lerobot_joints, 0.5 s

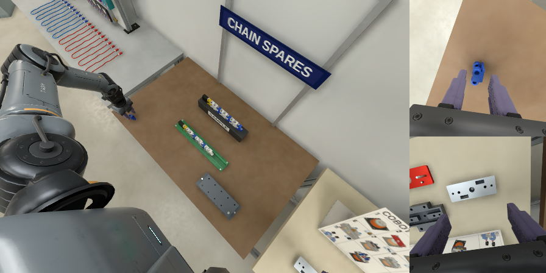R joints -59 123 1 107 -26 2 127, 340 -486 187, 0 0 -100, 0 100 0, 94. L joints 43 79 -110 66 -24 14 15, 203 692 55, 0 0 -100, 96 29 0, 38. Torso joints 674. Base. Head 47 69. Camera 198 41 921, 25 27 -93, 73 -68 0
{"right_j1.pos": -58.8, "right_j2.pos": 123.3, "right_j3.pos": 0.5, "right_j4.pos": 106.8, "right_j5.pos": -26.2, "right_j6.pos": 1.6, "right_j7.pos": 127.0, "right_grip.pos": 100, "left_j1.pos": 43.0, "left_j2.pos": 79.5, "left_j3.pos": -110.2, "left_j4.pos": 66.1, "left_j5.pos": -24.0, "left_j6.pos": 14.3, "left_j7.pos": 14.8, "left_grip.pos": 40, "t1.pos": 673.7, "forward.pos": 0.0, "left.pos": 0.0, "turn_left.pos": 0.0, "pan.pos": 46.9, "tilt.pos": 68.7}

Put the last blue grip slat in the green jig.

{"right_j1.pos": -58.5, "right_j2.pos": 123.3, "right_j3.pos": 0.4, "right_j4.pos": 106.9, "right_j5.pos": -26.3, "right_j6.pos": 1.6, "right_j7.pos": 127.0, "right_grip.pos": 100, "left_j1.pos": 44.6, "left_j2.pos": 76.7, "left_j3.pos": -115.5, "left_j4.pos": 63.2, "left_j5.pos": -20.6, "left_j6.pos": 15.7, "left_j7.pos": 18.1, "left_grip.pos": 40, "t1.pos": 672.7, "forward.pos": 0.0, "left.pos": -0.1, "turn_left.pos": 0.0, "pan.pos": 46.8, "tilt.pos": 68.7}
